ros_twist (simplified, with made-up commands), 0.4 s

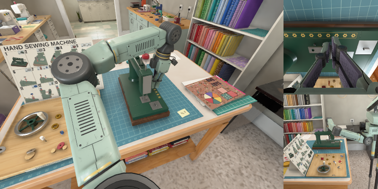R 675 -229 104, 0 17 -98, -100 -1 0, 4. Base. Head -17 43. Camera 235 -25 481, 70 -22 -68, -30 -96 0

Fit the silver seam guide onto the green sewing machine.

twist: {linear: {x: 0.000, y: -0.001, z: -0.013}, angular: {x: 0.00, y: 0.00, z: 0.00}}
gripper: {position: 0.000}
cmd_vel: {linear: {x: 0.000, y: 0.000}, angular: {z: 0.000}}
head: {pan: 0.00, tilt: 0.00}
